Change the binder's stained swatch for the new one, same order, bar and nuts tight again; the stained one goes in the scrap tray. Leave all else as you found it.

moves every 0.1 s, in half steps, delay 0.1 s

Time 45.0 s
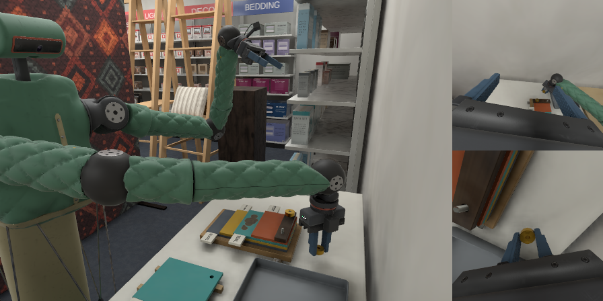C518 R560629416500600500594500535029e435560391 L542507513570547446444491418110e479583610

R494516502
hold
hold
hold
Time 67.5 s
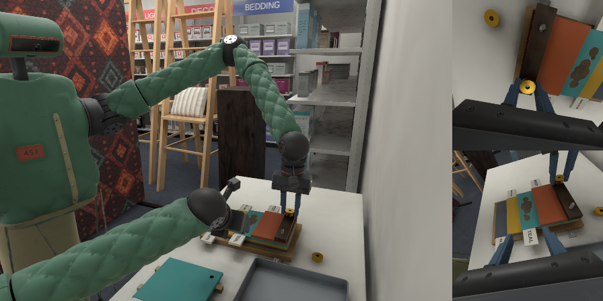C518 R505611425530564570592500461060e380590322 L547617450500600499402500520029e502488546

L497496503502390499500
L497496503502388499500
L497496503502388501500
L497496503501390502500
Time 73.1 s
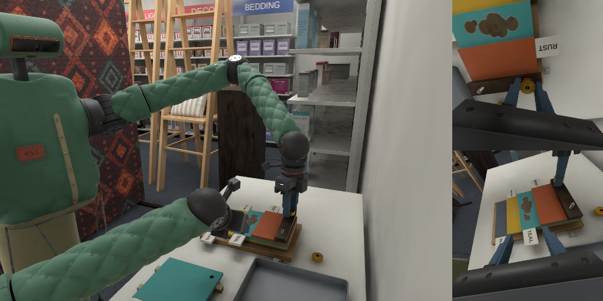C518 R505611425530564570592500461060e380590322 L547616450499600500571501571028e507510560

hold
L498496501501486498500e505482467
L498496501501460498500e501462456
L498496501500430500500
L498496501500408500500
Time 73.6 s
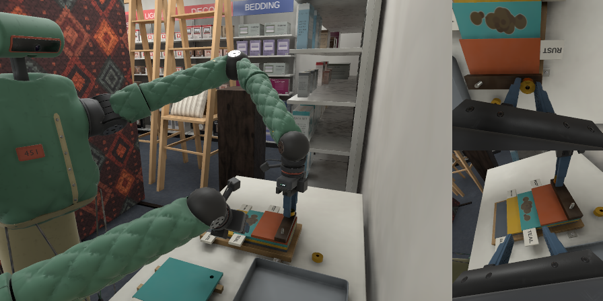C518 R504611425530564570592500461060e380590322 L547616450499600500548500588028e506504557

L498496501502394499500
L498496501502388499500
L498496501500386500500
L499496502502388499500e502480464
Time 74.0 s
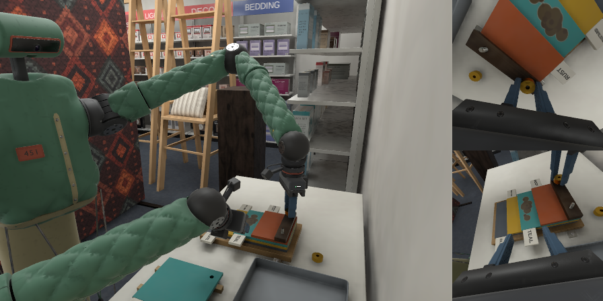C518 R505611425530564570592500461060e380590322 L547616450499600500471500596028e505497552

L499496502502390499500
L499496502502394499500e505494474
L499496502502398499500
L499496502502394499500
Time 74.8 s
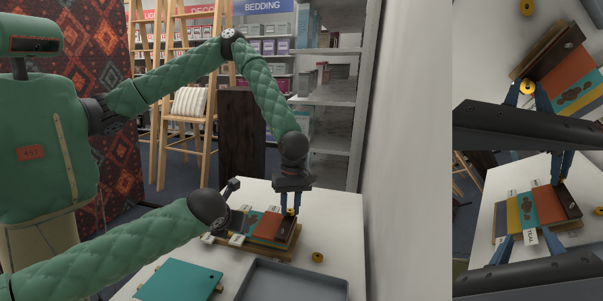C518 R504611425530564570592500461060e380590322 L548616450500600499406500467028e500484541

L497496503502392501500e495474441
L497496503502390501500
L497496503502388499500
L497496503502388499500
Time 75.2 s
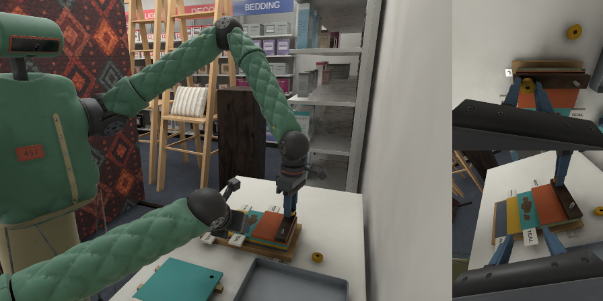C518 R505611425530564570592500461060e380590322 L548616450500600499460499409028e496474530

L497496503502390499500e493486442
L497496503502388499500e502502466
L495496504500390500500e509512483
L495496504500390500500e512514486
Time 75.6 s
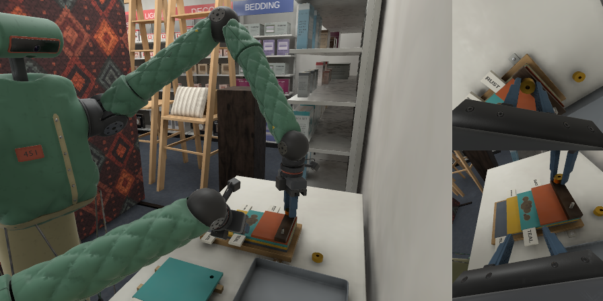C518 R505611425530564570592500461060e380590322 L548616450501600499540499408028e494470524

L495496504502390501500e513518488
L496496501501386502500e513520488
L496496501500398500500e515522493
L496496501502428499500e521530506
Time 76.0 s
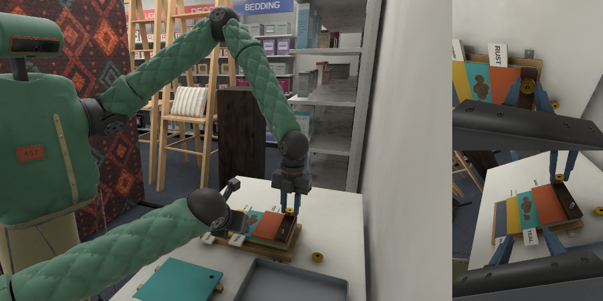C518 R504611425530564570592500461060e380590322 L548616450500600500593499463028e494470524

L496496501501456502513e523534514
L496496501501482502500e519530507
hold
hold
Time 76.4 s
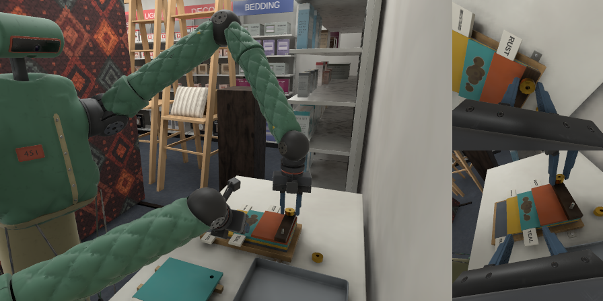C518 R505611426530564570592500461060e380590322 L547616451500600500598500483041e495473528

L496496499500510500500e520528504
L496498499500536500500e535562548
L498498501500564500500e543586573
L499498504500588500500
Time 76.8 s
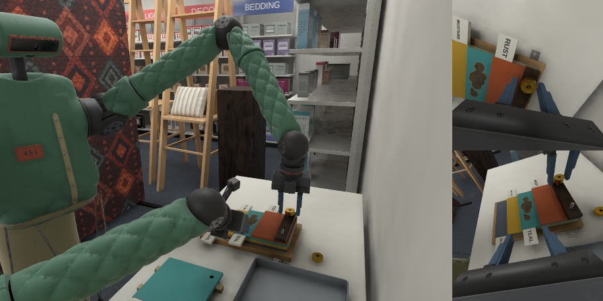C518 R504611425530564570592500461060e380590322 L547616450500600500591501459041e499481538

L499494502499606498500e527562540
L495494497499612498500
L495496497500608500500
L498496499500606500500
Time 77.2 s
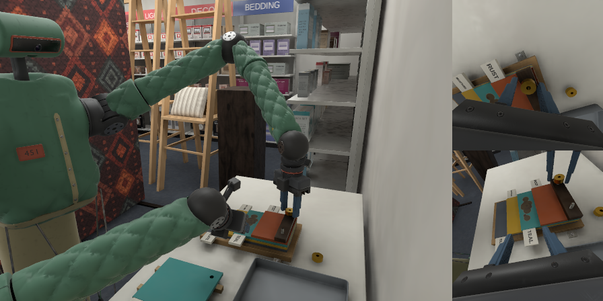C518 R504611425530564570592500461060e380590322 L547616450500600500534500406041e503490547

L498498501500602500500
L498496501500604500500
L498496501500608500500
L498496501500612500500
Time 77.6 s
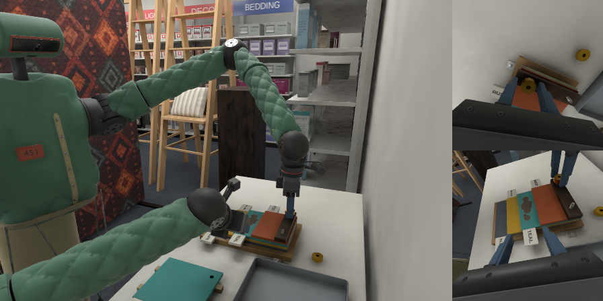C518 R505611425530564570592500461060e380590322 L548616451500600500458500409041e504496552

L496496501498610501500
L496496499498612501500
L498496499500610500500e515538500
L498496499500610500500
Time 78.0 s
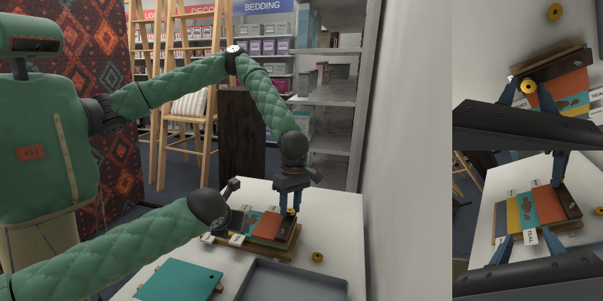C518 R504611425530564570592500461060e380590322 L548616450500600500405500469041e506502556

L498498501500610500500
L498496499500610500500e511532497
L496496499500610500500
L496496499500610500500
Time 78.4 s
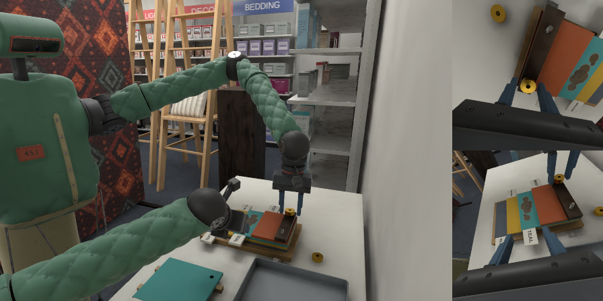C518 R505611425530564570592500461060e380590322 L548616450499600500413499549041e507507559

L498496499500610500500e511526495
L498496499500610500500
L498498501500612500500
L496496501500610500500e508522493
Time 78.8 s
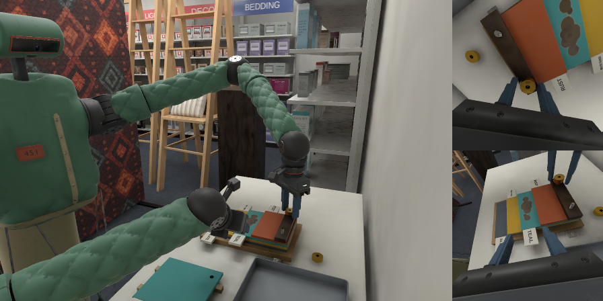C518 R505611425530564570592500461060e380590322 L548616450500600500476500597041e507511560

L496496499500610500500
L496496499500610500500
L498496499500606500500
L496496501500578500500e506496479
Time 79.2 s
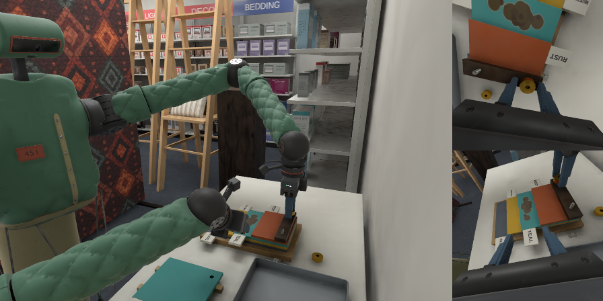C518 R505611425530564570592500461060e380590322 L548616450500600500553500585041e508513562

L496496501500548500500e503476470
L498494499500524500500
L498496499500506500500
hold
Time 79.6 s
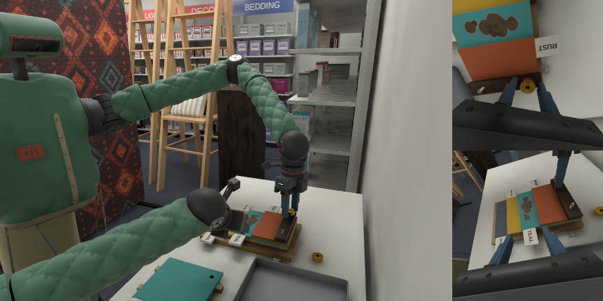C518 R504611425530564570592500461060e380590322 L547616450500600500571500570041e507510560

hold
L496496501500500500460
hold
hold
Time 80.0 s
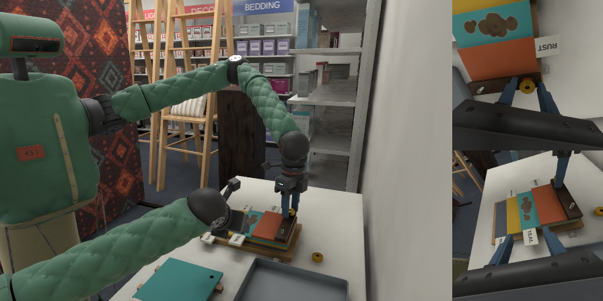C518 R505611425530564570592500461060e380590322 L547616450500600500571500570029e507510560

hold
L498496501500494500500e505492475
L498496501500470500500e501466462
L498496501500442500500
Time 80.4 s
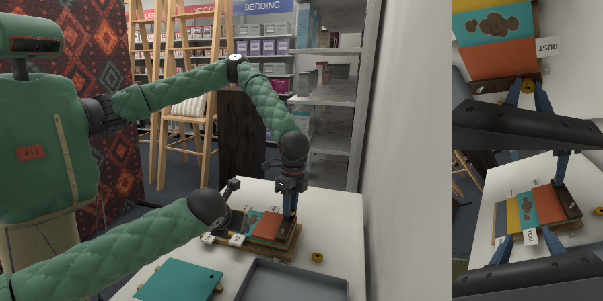C518 R504611425530564570592500461060e380590322 L547616450499600500565500576027e506506558

L498496501500414500500
L498496501500396500500
L498496501500392500500
L498494501502388499500
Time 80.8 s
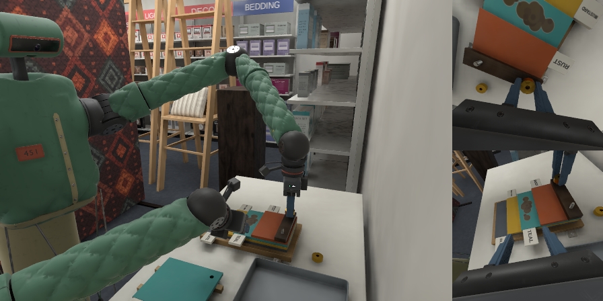C518 R505611425530564570592500461060e380590322 L547616450499600500500500600027e505500554

L498494501502386499500
L498494501500390500500e502482464
L499494502500394500500e505496474
L499494502502396499500e505496474
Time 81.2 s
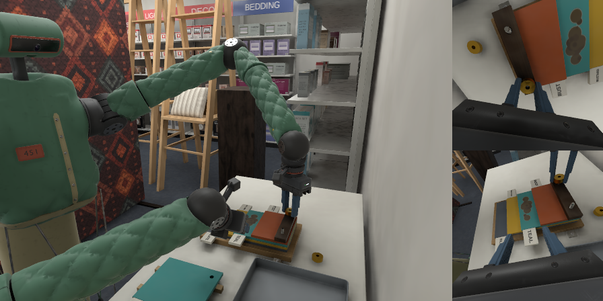C518 R505611425530564570592500461060e380590322 L547616450500600499427500568027e504494550

L499494502502396499500
L499494502500390500500
L499494502500390500500
L499494502502390501500
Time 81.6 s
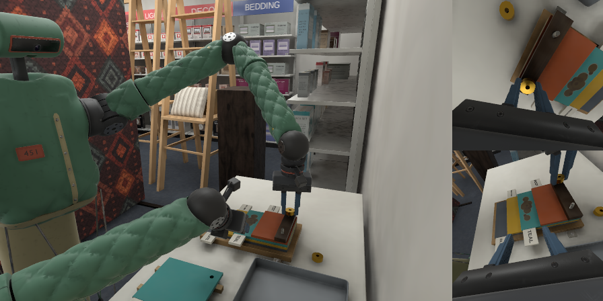C518 R504611425530564570592500461060e380590322 L548616450500600499400500496027e502487545

L499494502502388501500
L499494502500388500500
L497494503500390500500
L497494505500388500500
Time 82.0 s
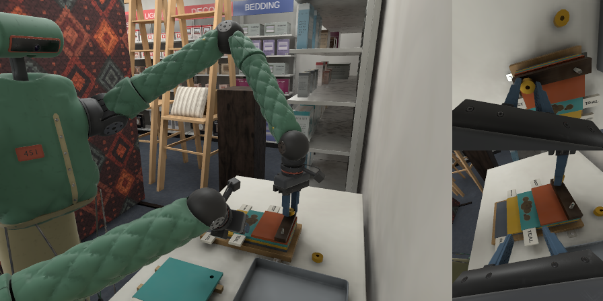C518 R505611425530564570592500461060e380590322 L548616450500600499435500424027e498477535

L497494503500390500500
L497494503502390501500e491480436
L497494503502388501500e500498458
L497494503501388502500e508510477
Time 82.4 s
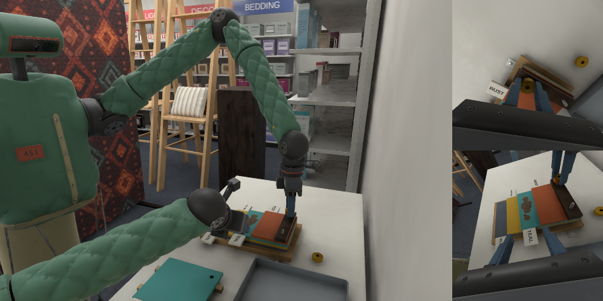C518 R505611425530564571592500461060e380590322 L548616450500600499512499401027e494470525

L497494503501390502500e512514486
L497494503502388499500e513516488
L496494501502390499500e512518486
L496494501502392499500e513518488
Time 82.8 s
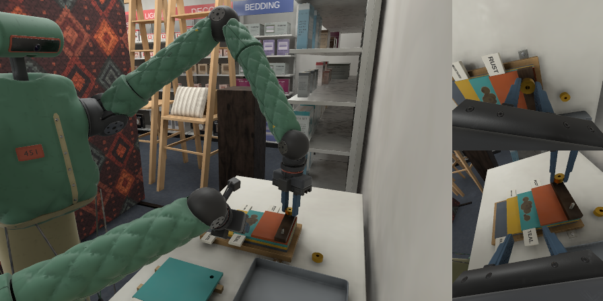C518 R505611425530564570592500461060e380590322 L548616450500600499581499441027e494470525

L496494501502416499500e517526501
L496496501500444500500e523534514
L496494501500472500500e522536518
L496488501e519532515
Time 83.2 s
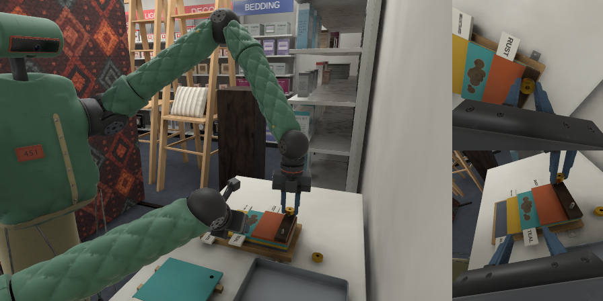C518 R505611425530564570592500461060e380590322 L547615450500600500598500482027e495472529

L496486501e518528511
L496484499e517526509
hold
hold
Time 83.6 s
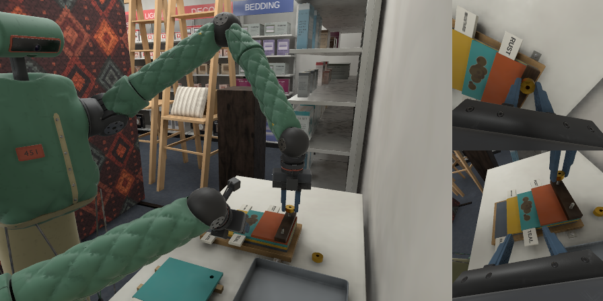C518 R504611425530564570592500461060e380590322 L547613451500600500598500483027e496474533

hold
hold
hold
hold
L498494499
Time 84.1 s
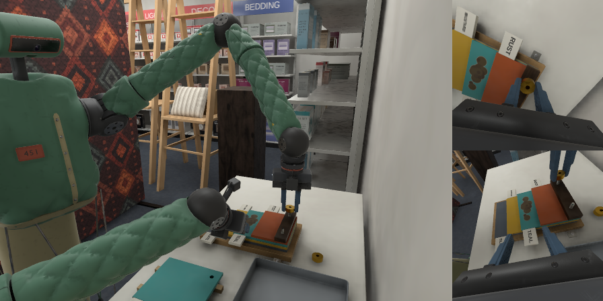C518 R505611425530564570592500461060e380590322 L547614450500600500598500482027e496474533

hold
hold
hold
L496488501e513520500
L498478501500502500500e514524512
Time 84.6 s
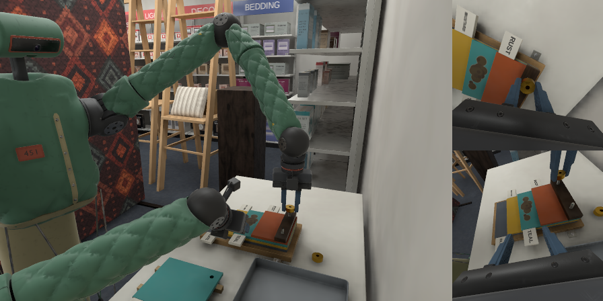C518 R505611425530564570592500461060e380590322 L547613450500600500598500482027e496475534

L508472498500512500500e520538523
L519474492500526500500e529556529
L536484487500546500500e539576524
L553494482500564500500e542576502
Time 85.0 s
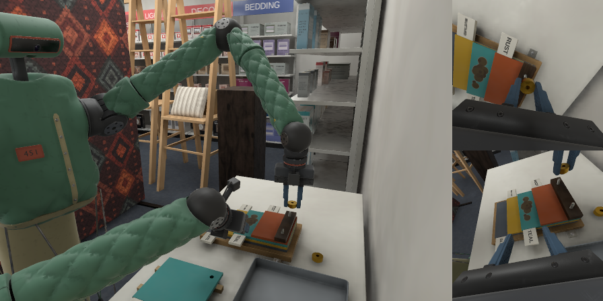C518 R504611425530564570592500461060e380590322 L550608449500600500595500469027e500483542

L562500477500574500500e540570482
L563500475499578498500e535562471
L556508477499578498500e534564467
L551518481499578498500e532562461
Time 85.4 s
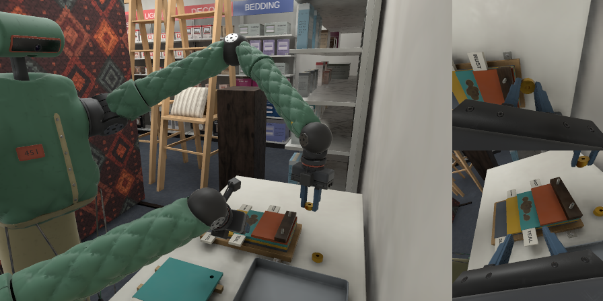C518 R505612425530564570592500461060e380590322 L564609444500600500565500424027e506495540

L534538488498564499500e528550454
L517556493498552501500
L503564497499540498500
L498564501499532498500
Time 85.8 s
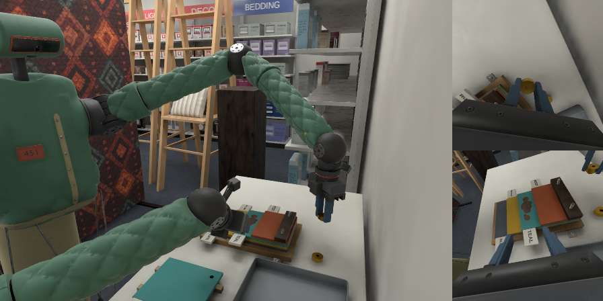C518 R505611425530564570592500461060e380590322 L571620442499600500525500403027e510503535

L496554501499524498500
L496540501500516500500
L498524499500508500500
L496514501
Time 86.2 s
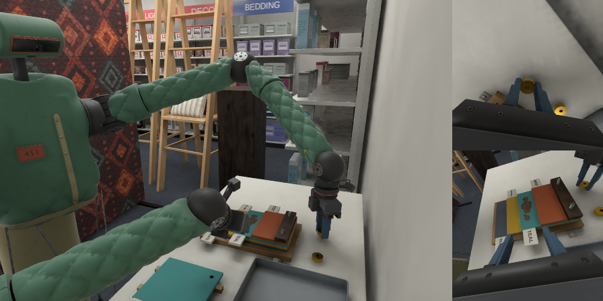C518 R505611425530564570592500461060e380590322 L571631442500600500509500400027e512508533

L496504501
L498498501
hold
hold
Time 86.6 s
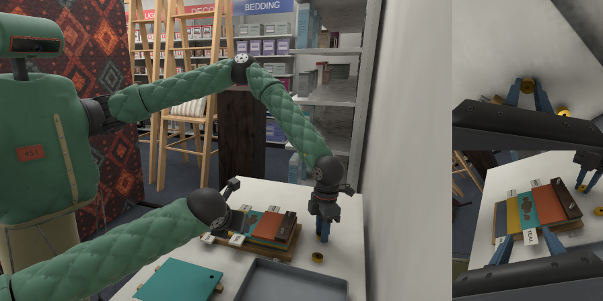C518 R504611425530564570592500461060e380590322 L571633442500600500509500400027e512508533

L498498501500500500519
hold
hold
hold
hold
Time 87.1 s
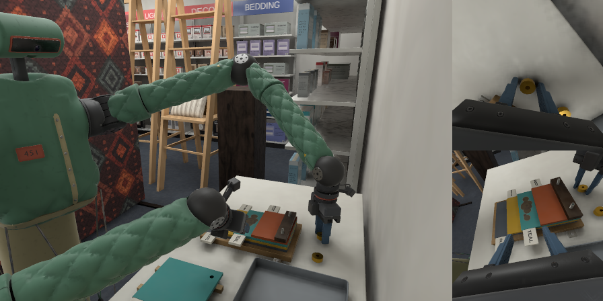C518 R505611425530564570592500461060e380590322 L571633442500600500509500400046e512509533

hold
L496492499
L496484499e505516490
L498472501499500498504
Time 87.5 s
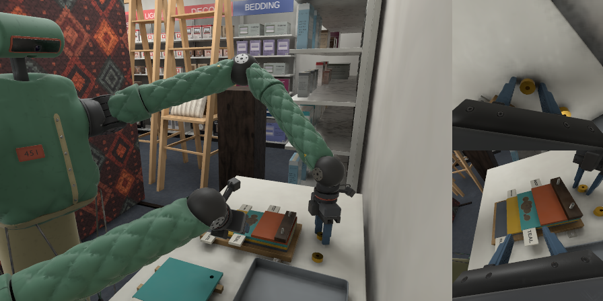C518 R505611425530564570592500461060e380590322 L571633442500600500509500400046e512508533

L498448501
L496428499500502500506
L489414499496512501500
L483414499489528503500e496502535
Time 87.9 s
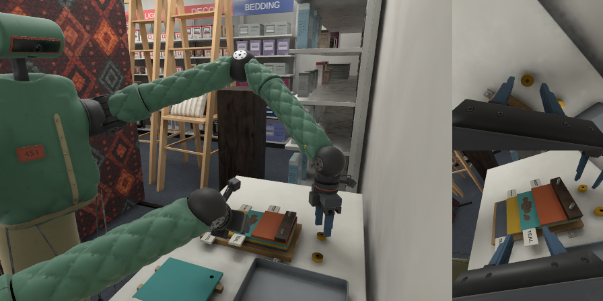C518 R505611425530564570592500461060e380590322 L571621442500600499507499400053e509503538

L477430499478548504500
L469456501472566504503e499526552
L465476500467574502500e499528546
L461484497464572498500e499528540
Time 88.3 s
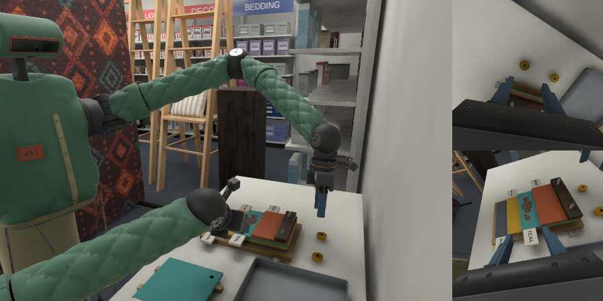C518 R505611426530564570592500461060e380590322 L566609441494598484469483407056e507505553

L461492497461572495500e499530538
L463492496461570489500e498526534
L464496498458570485500e498530534
L463498501457568482503e500538534
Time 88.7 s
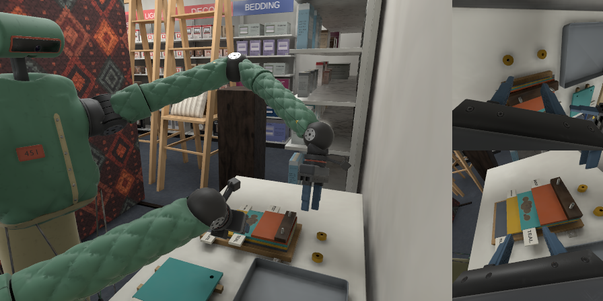C518 R505611425530564570592500461060e380590322 L558608441485591462426464443056e505509564

L463498501453566476500e498542536
L462498499453562475500e500542529
L464498498453560470500e500546529
L465496500453556468500e500558534
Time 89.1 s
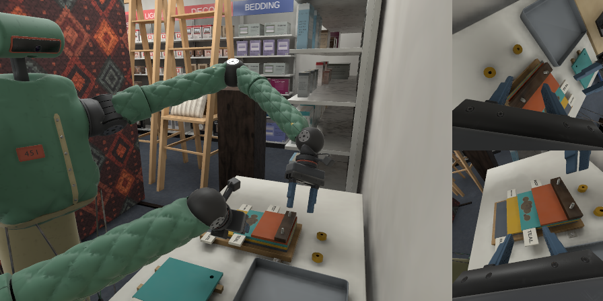C518 R505611425530564570592500461060e380590322 L551608441476578443405468497059e503516575

L467496502455548470500e500552527
L471496502460540472500e500534515
L479494500470528478500e504514499
L485496500483516486500e507502488
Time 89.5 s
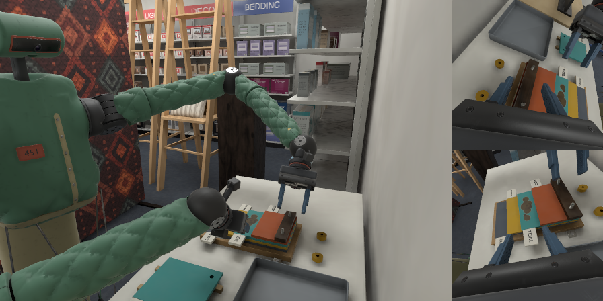C518 R505611425530564570592500461060e380590322 L545608441470564430406494535059e502523581

L491494498492508494500
hold
hold
hold
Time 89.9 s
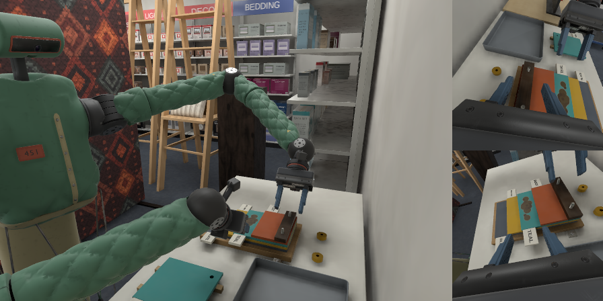C518 R505611425530564570592500461060e380590322 L544608441468561428408500540059e502523581

hold
L494506495
L491518492e517496466
L490532488e520492456
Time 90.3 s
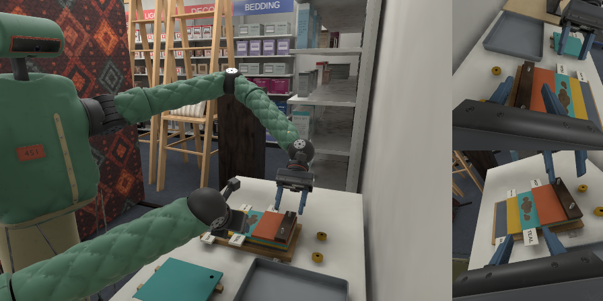C518 R505611425530564570592500461060e380590322 L543610440468561428408500540059e502522580

L492538486e521490452
L491534490e520498456
L494524493e517504466
L495510497e513504473
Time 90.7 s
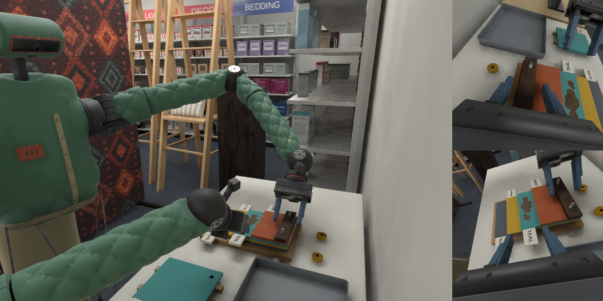C518 R505611425530564570592500461060e380590322 L542618438468561428408500540059e505520574

L496500499
hold
L496496501500500500460
L496496501500500500460
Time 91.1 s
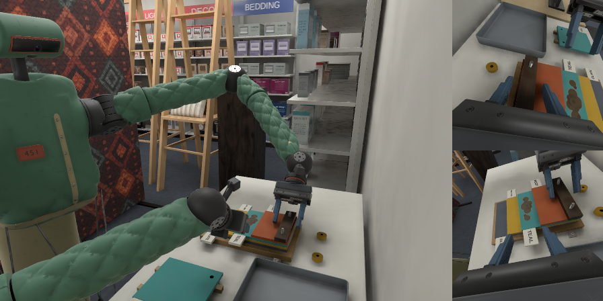C518 R504611425530564570592500461060e380590322 L542619438468561428408500540059e505520573

L498496501500498500460
L498496501501498498460
L498496501501500498490
L496496501500500500490
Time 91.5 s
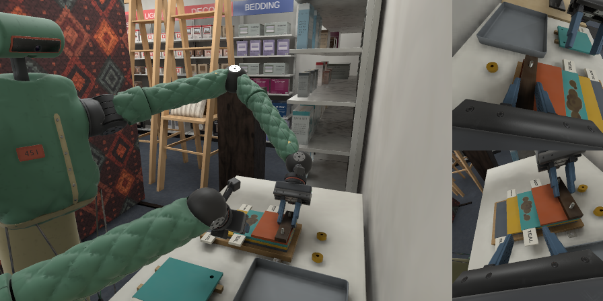C518 R505611425530564570592500461060e380590322 L542618438469562428408500539031e505519573

L496498501500500500490
hold
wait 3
L498496501
L498492501e511496474
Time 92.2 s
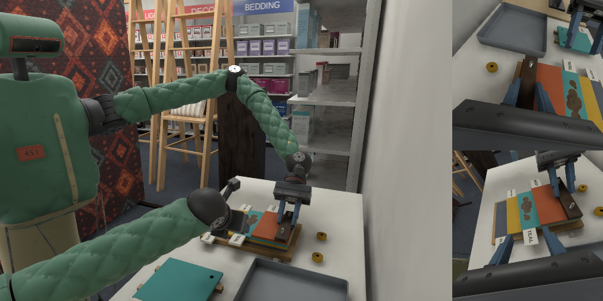C518 R505611425530564570592500461060e380590322 L542619438469561427408500539031e505520574

L498484499e508484472
L498474499e505478475
L496464499500502500500
L496456501
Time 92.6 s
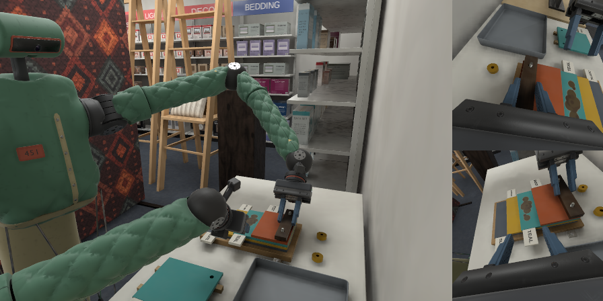C518 R505611425530564570592500461060e380590322 L542616438469562428408500539031e504515572

L498462501
L498470501
hold
L496492501
